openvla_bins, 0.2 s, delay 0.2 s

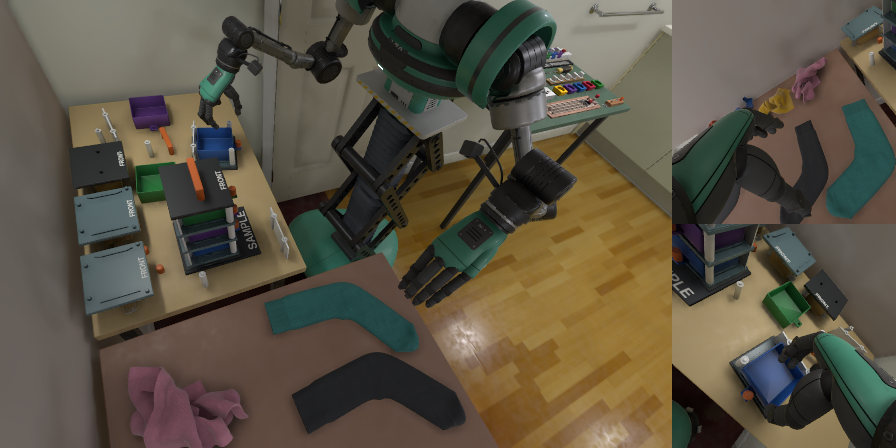R -307 -297 965, 1 48 88, -80 53 -29, 58, tips 15 10 124, 24 83 125, 6 83 125, -10 40 66, -21 39 59. L 160 78 593, -18 58 80, 78 -41 47, 96, tips 15 12 123, 21 -106 124, 4 -106 126, -13 -107 122, -28 -104 102. Base. Camera 1599, 18 -57 -80

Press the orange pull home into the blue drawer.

123 134 140 126 147 149 153 128 128 128 128 128 128 128 128 128 128 128 128 128 128 128 128 128 128 128 128 128 255 128 128 128 128 128 128 128 128 128 128 128 128 128 128 128 128 128 128
